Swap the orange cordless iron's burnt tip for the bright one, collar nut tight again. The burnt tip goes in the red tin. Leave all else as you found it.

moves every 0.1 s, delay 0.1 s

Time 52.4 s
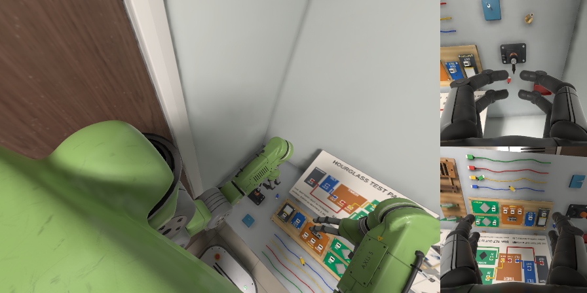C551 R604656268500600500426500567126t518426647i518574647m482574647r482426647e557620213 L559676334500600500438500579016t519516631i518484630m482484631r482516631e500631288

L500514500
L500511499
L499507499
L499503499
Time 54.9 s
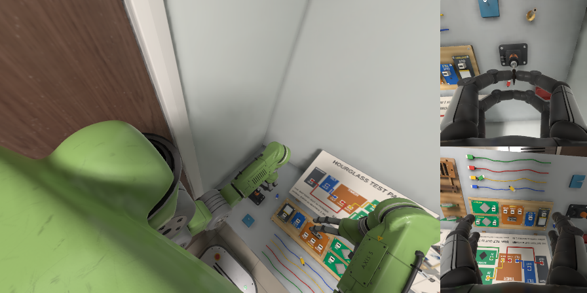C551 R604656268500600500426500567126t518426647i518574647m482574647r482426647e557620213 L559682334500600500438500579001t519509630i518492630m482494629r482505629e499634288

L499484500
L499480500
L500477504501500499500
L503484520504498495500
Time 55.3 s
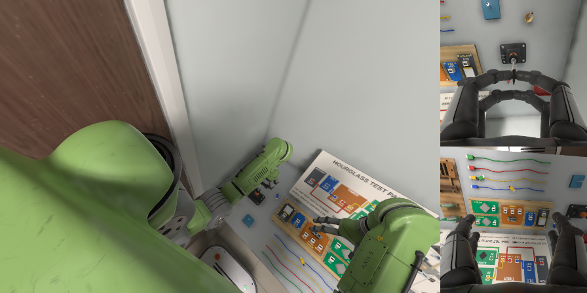C551 R604656268500600500426500567126t518426647i518574647m482574647r482426647e557620213 L559676334500600500438500579001t519509630i518492630m482494629r482505629e500631289

L506495537507496491500
L507505550510495488500
L507511555512494486500
L506519554514493486500
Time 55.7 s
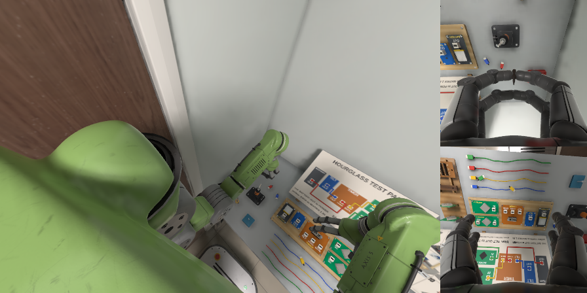C551 R604656268500600500426500567126t518426647i518574647m482574647r482426647e557620214 L562673349511599509435500576001t519509630i518492630m482494629r482505629e501633293

L504527549514492486500
L501536542514492486500
L498542534514493487500
L497540526513494489500
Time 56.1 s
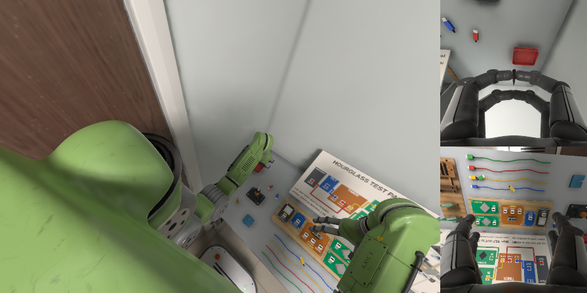C551 R604656268500600500426500567126t518426647i518574647m482574647r482426647e557620213 L565684370527592528427500568001t519509630i518492630m482494629r482505629e498640295

L496535520510494491500
L497525513507496494500
L498515507505498496500
L499506503
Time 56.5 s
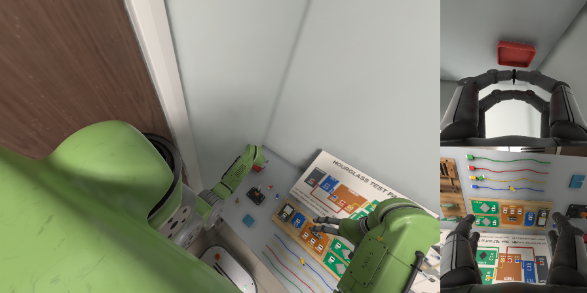C551 R604656268500600500426500567126t518426647i518574647m482574647r482426647e557620213 L564699380534584542422500563001t519509630i518492630m482494629r482505629e494644293

L499502500502499499500
hold
hold
hold
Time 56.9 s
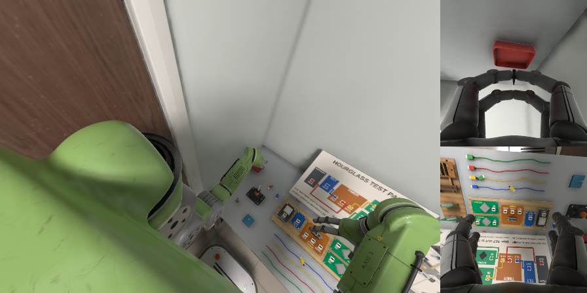C551 R604656268500600500426500567126t518426647i518574647m482574647r482426647e557620213 L564700381535582545421500562001t519509630i518492630m482494629r482505629e493645292

hold
L502502502e503505504
L506505506
L509509510
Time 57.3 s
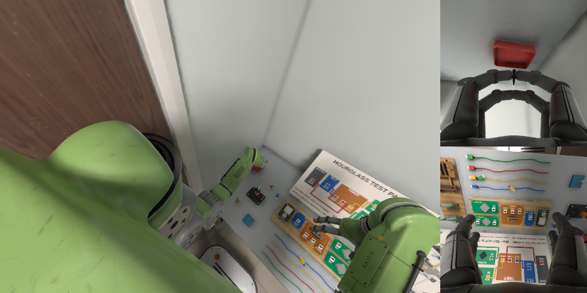C551 R604655268500600500426500567126t518426647i518574647m482574647r482426647e557618213 L565700382535582545421500562001t519509630i518492630m482494629r482505629e494644293

L511511512
L508512509
L505511505500501500500
L502511502
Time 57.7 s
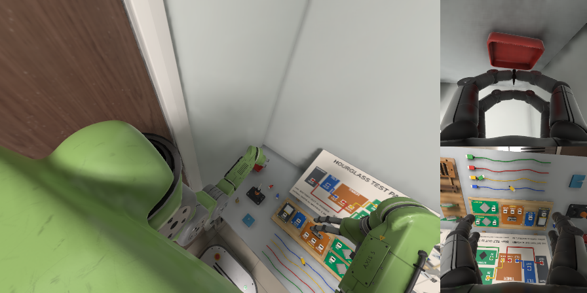C551 R604654268500600500426500567126t518426647i518574647m482574647r482426647e557618213 L569705386535582545422500562001t519509630i518492630m482494629r482505629e498643297

L500510501
Re501499501 L500509501e502504503
Re501498501 L500509500t500495497i500510494m500508496r500492495e501507502
Lt500498499i500504498m500503499r500497499
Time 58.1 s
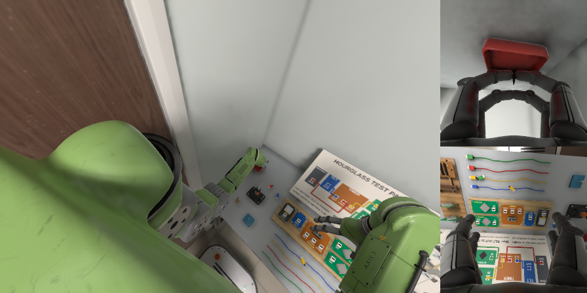C551 R604654268500600500426500567126t518426647i518574647m482574647r482426647e557618213 L569709387536582545422500562001t519509630i518492630m482494629r482505629e499643299

Lt500501500i500499500m500499500r500501500
Lt500501500r500501500
Lt500502500i500498500m500498500r500502500
L499499499t500502500i500498500m500498500r500502500
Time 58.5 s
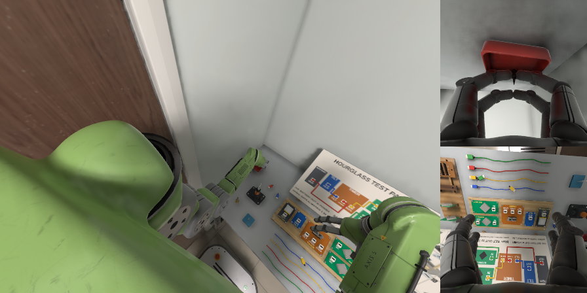C551 R604654268500600500426500567126t518426647i518574647m482574647r482426647e557617213 L569709387536582545422500562004t519510630i518490631m482493629r482507630e499644299

Lt500505500i500495500m500494500r500506500
Lt500506500i500494500m500494500r500507500
Lt500506500i500494500m500495501
Lt500504500i500495500m500497501
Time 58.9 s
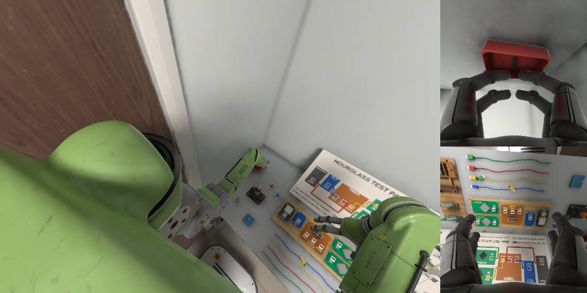C551 R604654268500600500426500567126t518426647i518574647m482574647r482426647e557617213 L569709387536582545422500562013t519515630i518486630m482487630r482513630e499644299

Li500496501
hold
Lt500501501
Lt500500501
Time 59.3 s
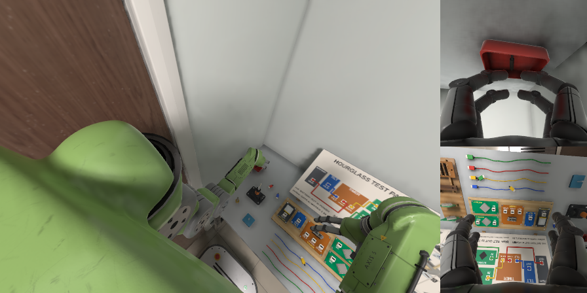C551 R604654268500600500426500567126t518426647i518574647m482574647r482426647e557617213 L569709387536582545422500562018t519518630i518483630m482486630r482515630e499644300

L500499499t500498500i500501500m500501499r500499500
L500493499t500495498i500506497m500506497r500494497
L500484499t500492496i500510495m500510495r500490495
L499471498499500500500t500492497i500511495m500510495r500490495
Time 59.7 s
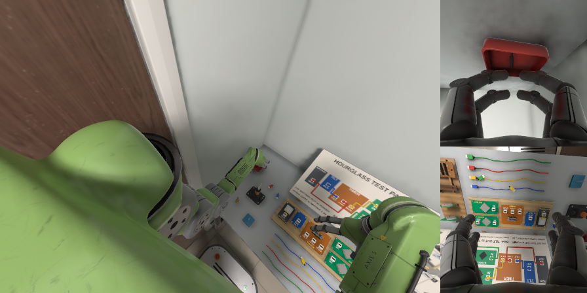C551 R604654268500600500426500567126t518426647i518574647m482574647r482426647e557617213 L569707387536582545422500562013t519515629i518486629m482488629r482512629e499644299

L498461494498500501500t500503502i500496503m500494503r500506503
L497455487496501503500i500493504
L496455477492503507500
L495453469489505510500
